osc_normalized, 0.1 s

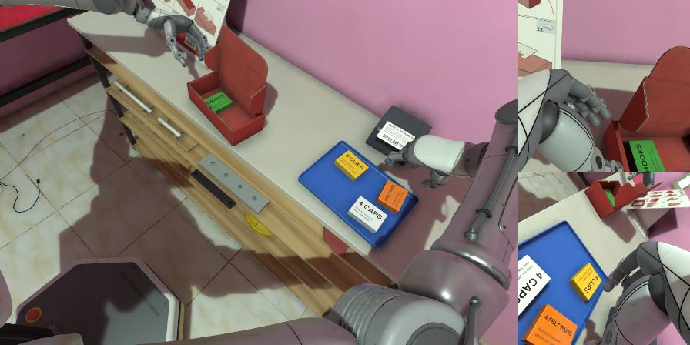R 768 -427 880, 31 3 -95, -4 100 1, 45, tips 12 9 134, 16 93 135, 7 47 80, -11 44 71. L 711 195 860, -14 -75 -64, -99 7 13, 53, tips 13 -16 134, 25 -86 135, 7 -86 135, -12 -86 131. Base. Camera 280 -366 1372, 45 30 -84, 66 -75 9

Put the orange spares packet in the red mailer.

[0.040, -0.037, -0.001, -0.001, 0.000, 0.021, 0.14, 0.000, 0.000, 0.000, 0.000, 0.000, 0.000, 0.000, 0.000, 0.000, 0.000, 0.000, 0.000, 0.000, 0.000, 0.000, 0.000, 0.000, 0.000, -0.03, 0.000, 0.000, 0.000, 0.000, 0.000, 0.000, 0.000, 0.000, 0.000, 0.000, 0.000, 0.000, 0.000, 0.000, 0.000]
